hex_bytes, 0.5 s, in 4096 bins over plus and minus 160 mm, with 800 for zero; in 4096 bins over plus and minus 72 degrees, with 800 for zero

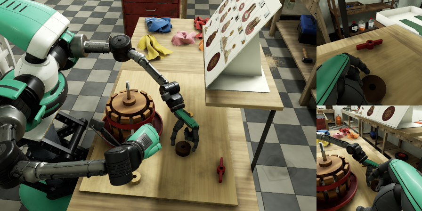R -66 586 521, -25 79 56, 75 -21 63, 37, tips 15 11 124, 15 82 125, 6 44 74, -10 41 66, -21 40 59. L 90 786 666, -22 79 -58, -93 1 36, 44, tips 15 -6 125, 15 -86 125, 6 -43 74, -10 -40 66, -21 -39 60. Base. Camera 826, -1 66 75, 100 1 0

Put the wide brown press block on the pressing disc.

8008008008008008009DB8008008008008008008008008008008008008008008007D780983A7FD7FC7F58ED8018028007FD7F480180080080080080080080080080D800800800
